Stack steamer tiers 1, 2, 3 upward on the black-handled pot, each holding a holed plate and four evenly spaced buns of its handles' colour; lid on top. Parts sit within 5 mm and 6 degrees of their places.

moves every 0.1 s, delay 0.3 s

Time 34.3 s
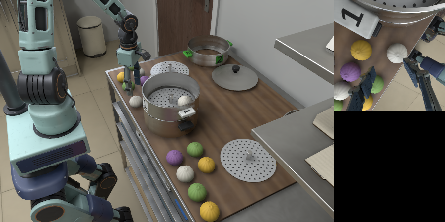C542 R465677481500600500467500406069e419540451

R500514499
hold
hold
R500499500500500500485
hold
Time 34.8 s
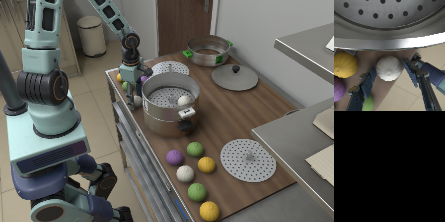C542 R466689476500600499467499406069e424544457

hold
hold
R500500501500500500497
hold
R500498500500500500490
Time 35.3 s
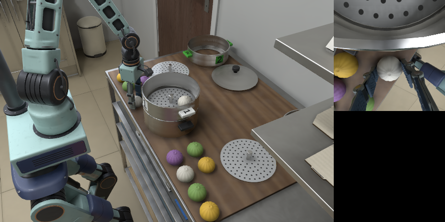C542 R466688476500600499467499406054e424544457

R500486500
R500472500500500500504
R499459500
R500453500500500500506
R500458499
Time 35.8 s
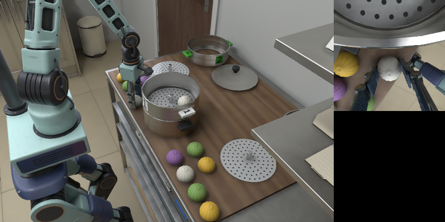C542 R466684477500600500467500406048e421541452

R500469499
R500484500
R500495500
hold
R500500500
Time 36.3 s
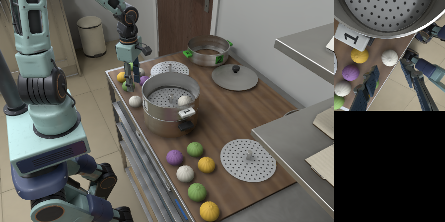C542 R466664477500600500467500406054e416535435

hold
hold
R500500500500500500517
hold
hold
hold
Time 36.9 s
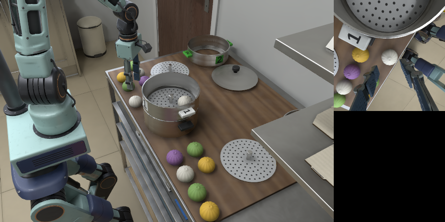C542 R466664477500600500467500406054e416535435

hold
hold
R500508500
R499523500
R499538501
R499548500e511517546
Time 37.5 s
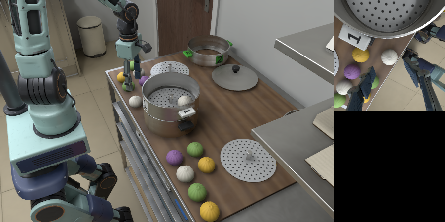C542 R466664477500600500467500406071e416535436

R500546500e514518541
R500535499e515515528
R500520500e510509514
R500508500
hold
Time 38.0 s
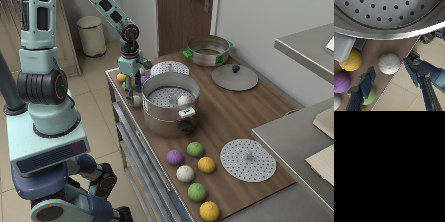C542 R466685477500600499467499406071e422543456

hold
R500499500500500500483
hold
hold
hold
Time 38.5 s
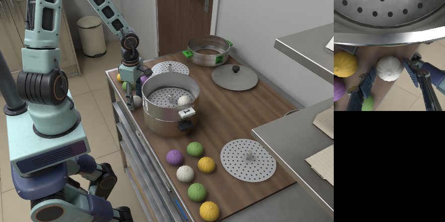C542 R466689476500600500467500406070e423544457

R500493500500500500497
R500479500
R500465500
R500455500
R500455500
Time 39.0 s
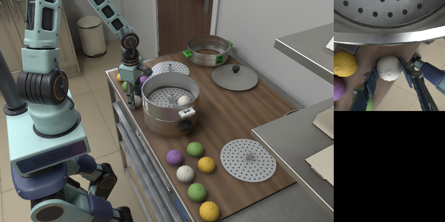C542 R466686477500600500467500406053e421542454

R500462500
R500476500
R500490500
R500498500
hold
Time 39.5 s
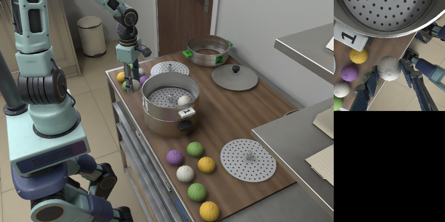C542 R466665477500600500467500406052e416535436

hold
R502487499
R505473496
R513465491
R521462485
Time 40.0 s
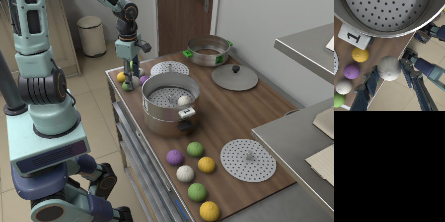C542 R466663477500600500467499406052e416534433

R528467479
R532477474
R536491471
R535506472
R525524479
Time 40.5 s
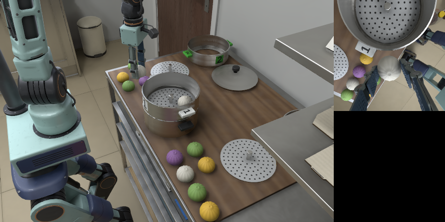C542 R476645469500600500467500405052e417532420

R515537488e508508542
R506542495
R502541499
R500532500
R500520500
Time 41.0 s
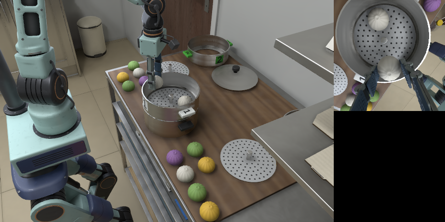C542 R489655458499600500467500406052e422536438

R499509500
hold
hold
R500500500
hold
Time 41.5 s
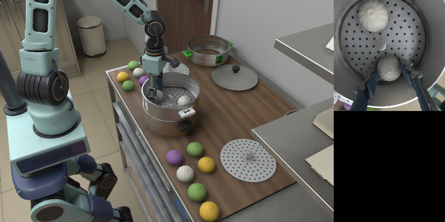C542 R489667458500600500467500406052e425539445

R500500500500500500517
hold
hold
hold
R500492500500498500500
R500478499500494500500
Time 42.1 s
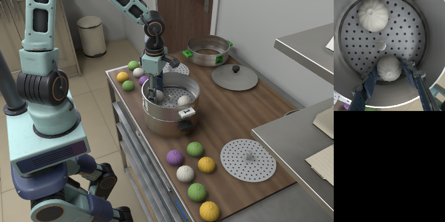C542 R489667458500600500467500406069e425539445

R500464499500489500500
R500454500500484500500
R498454507500482500500
R493461518500482501500
R489473530500481501500
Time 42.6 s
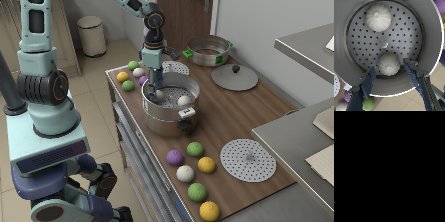C542 R489656458500600500479500402069e421534432

R486484538499480501500
R484494540499481500500
R484500542500481500500
R485504541501481500500
R486507540501481501500e496506527
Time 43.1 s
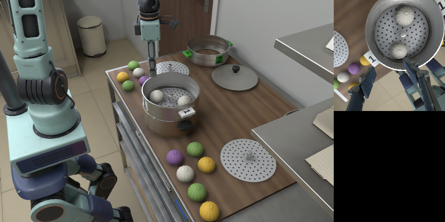C542 R485640471500600500514500401069e418533428

R486509539500481501500
R486512538500481500500
R487514537501481500500
R488516537501481500500
R488518537501482500500
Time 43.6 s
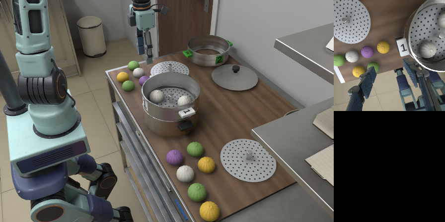C542 R477643493499600499548499413069e417537443

R488521537501481500500
R488524536501481500500
R489528536501481500500
R490533534501481500500
R492539531501482500500e504522532
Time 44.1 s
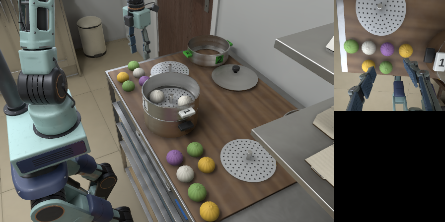C542 R470653513500600499576500435069e418544458

R495539523501484500500
R497535514501488500500
R499524506501493500500
hold
R500502500
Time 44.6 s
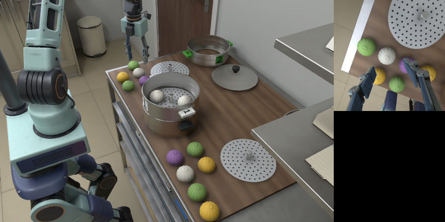C542 R466672529499600499593500463069e421554473

hold
hold
R500506500
R500513500
R500520500
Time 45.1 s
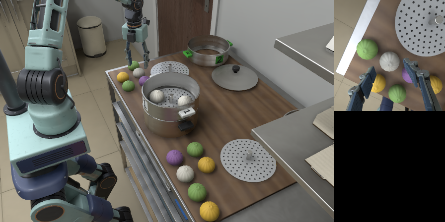C542 R466677530499600500594501467069e421555474

R500523500
R500521500
R500516500
R500508499
hold
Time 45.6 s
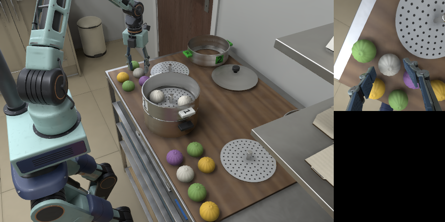C542 R466686530499600500594501467069e423560478

hold
R500500501500500500485
hold
R500500500
hold
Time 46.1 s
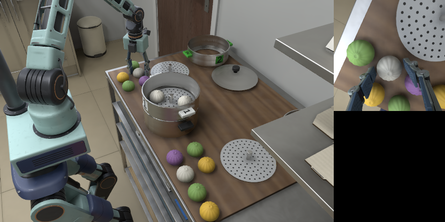C542 R466689529499600500594501467069e424561479

R500497500500500499497
R500486500
R500472500
R501459500
R500452500e491482481
